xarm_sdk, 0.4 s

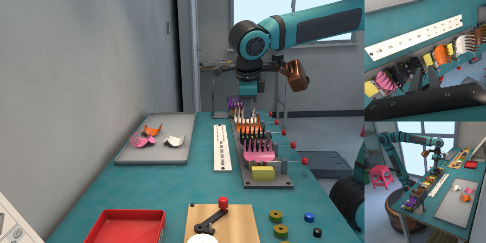R 394 -136 133, -18 -30 -94, -48 -81 35, 15. Camera 826 580 365, -29 -91 -29, -95 32 -5
arm.set_servo_cartesian([394.5, -136.3, 133.4, 159.8, 0.1, -30.8])
arm.set_gripper_position(119)

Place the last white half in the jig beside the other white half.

arm.set_servo_cartesian([465.0, -212.2, 125.2, 173.7, 0.7, -69.8])
arm.set_gripper_position(150)
